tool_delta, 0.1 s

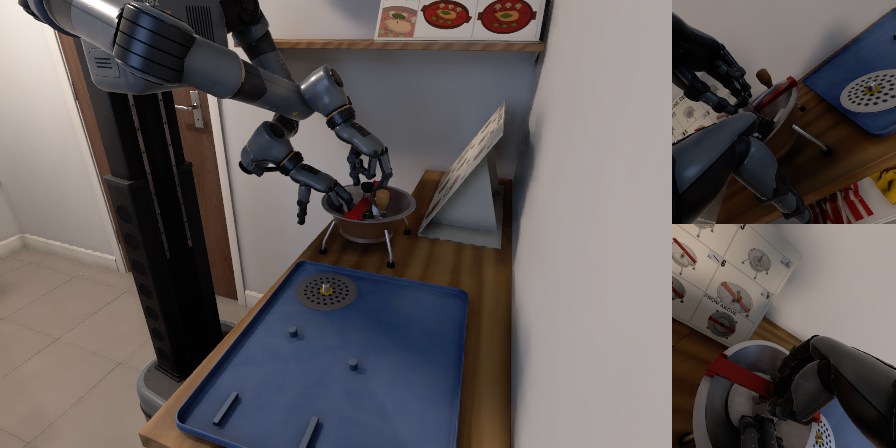R 67 314 821, -2 100 1, 85 2 -52, 37, tips 18 21 124, 26 74 124, 6 74 125, -13 41 63. L -30 410 832, 16 99 -6, -95 17 27, 96, tips 17 13 122, 29 -106 123, 6 -108 124, -18 -107 121. Base. Camera 467, 0 45 89, 100 1 0

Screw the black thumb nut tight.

R499501501500500452499t500499500i500500500m500498500r500499504 L498501507496500500500t500500500i500500500m500505502 B500500500
